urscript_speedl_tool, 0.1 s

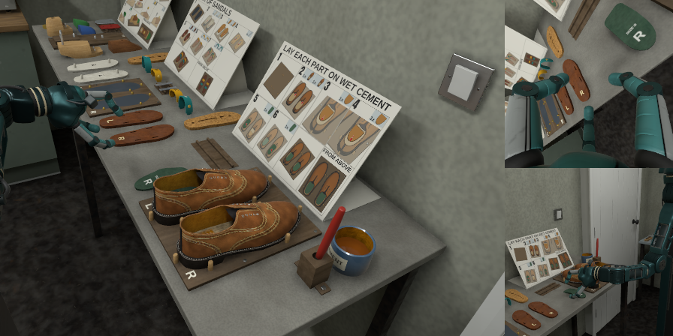R -303 509 826, 54 69 48, -51 72 -47, 70, tips 0 -43 153, 38 22 153, -38 22 153. Base. Camera 1521, 5 59 81, 100 -9 0

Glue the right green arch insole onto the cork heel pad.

speedl(in_tool([0.003, -0.004, 0.015, 0.00, 0.03, -0.03]), a=5)
rq_move(133)
set_thumb([0.000, 0.000, 0.000])
set_index([0.000, 0.000, 0.000])
set_middle([0.000, 0.000, 0.000])
set_base([-0.098, 0.002, -0.44])
